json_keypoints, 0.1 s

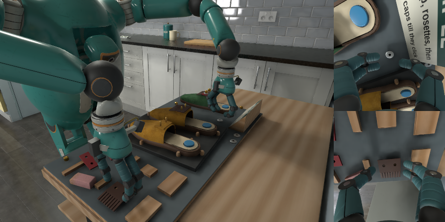R 483 -265 847, 1 0 -100, 100 -7 1, 61, tips 0 -40 146, 12 39 147, -12 39 147. L 526 208 841, 0 -1 -100, 90 -44 0, 37, tips 0 28 130, 12 -26 130, -12 -26 130. Base. Camera 778 -489 1192, -53 73 -43, 81 58 0
{"right": {"points": [481.7, -265.4, 967.3, 442.2, -262.1, 847.0, 523.4, -267.5, 847.7], "thumb": [0.0, -39.8, 145.9], "index": [11.5, 38.7, 146.6], "middle": [-11.5, 38.6, 146.7]}, "left": {"points": [526.3, 209.5, 960.9, 551.6, 195.9, 840.9, 500.3, 220.7, 840.8], "thumb": [0.0, 27.7, 129.7], "index": [11.5, -26.4, 130.5], "middle": [-11.5, -26.4, 130.4]}, "base": [0.0, 0.0, 0.000]}

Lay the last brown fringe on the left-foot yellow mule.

{"right": {"points": [481.8, -265.4, 955.6, 442.0, -262.0, 835.2, 524.0, -267.5, 836.0], "thumb": [0.0, -39.5, 145.9], "index": [11.5, 38.9, 146.6], "middle": [-11.5, 39.3, 146.7]}, "left": {"points": [526.3, 209.6, 961.1, 551.7, 195.9, 841.1, 500.2, 220.8, 841.0], "thumb": [0.0, 28.1, 129.8], "index": [11.5, -26.3, 130.6], "middle": [-11.5, -25.8, 130.6]}, "base": [-0.1, 0.0, 0.000]}
